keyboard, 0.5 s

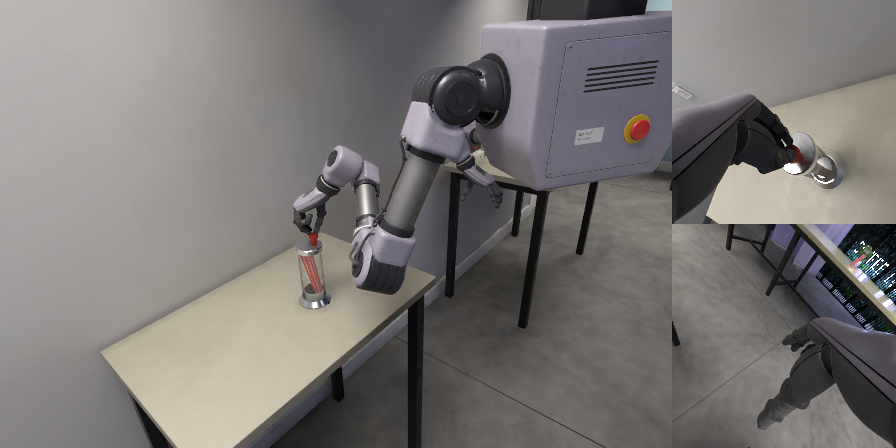R 464 629 1374, -2 100 6, 93 4 -38, 96, tips 15 -12 123, 26 105 124, 5 106 125, -16 106 122, -40 102 103. L -106 527 1037, -1 100 0, 97 1 -23, 4, tips 15 -37 124, 21 -57 125, 5 -55 124, -11 -40 66, -27 -38 59. Base. Camera 763, -3 45 89, 100 8 0

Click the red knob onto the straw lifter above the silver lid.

L> d5 f16 s1 thumb 0 -3 -1 index 0 2 0 middle 0 -1 0
